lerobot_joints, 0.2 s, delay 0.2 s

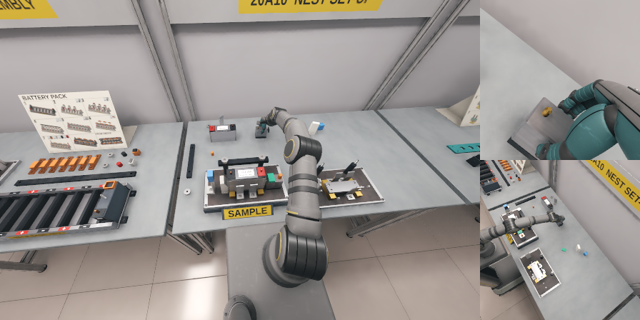R joints 17 66 19 50 -3 30 -6, 709 -44 50, 1 17 -98, 100 -5 0, 34, tips 13 16 104, 17 63 105, 3 63 105. Torso joints 576. Base. Head -6 53. Camera 14 151 691, 60 -6 -80, -10 -100 0
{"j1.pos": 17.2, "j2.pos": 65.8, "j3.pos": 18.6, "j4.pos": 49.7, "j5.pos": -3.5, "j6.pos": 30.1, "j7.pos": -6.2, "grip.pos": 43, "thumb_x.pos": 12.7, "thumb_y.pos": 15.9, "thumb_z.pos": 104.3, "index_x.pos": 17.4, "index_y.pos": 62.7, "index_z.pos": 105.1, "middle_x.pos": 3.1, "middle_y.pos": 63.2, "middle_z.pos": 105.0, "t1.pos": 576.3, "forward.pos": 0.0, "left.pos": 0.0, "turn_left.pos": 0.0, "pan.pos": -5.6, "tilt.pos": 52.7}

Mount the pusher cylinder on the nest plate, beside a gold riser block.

{"j1.pos": 16.5, "j2.pos": 55.1, "j3.pos": 12.2, "j4.pos": 62.9, "j5.pos": -3.0, "j6.pos": 25.3, "j7.pos": 4.6, "grip.pos": 24, "thumb_x.pos": 14.7, "thumb_y.pos": 42.6, "thumb_z.pos": 96.4, "index_x.pos": 17.4, "index_y.pos": 44.2, "index_z.pos": 100.1, "middle_x.pos": 4.1, "middle_y.pos": 52.2, "middle_z.pos": 102.0, "t1.pos": 576.4, "forward.pos": 0.0, "left.pos": 0.0, "turn_left.pos": 0.0, "pan.pos": -5.6, "tilt.pos": 52.7}
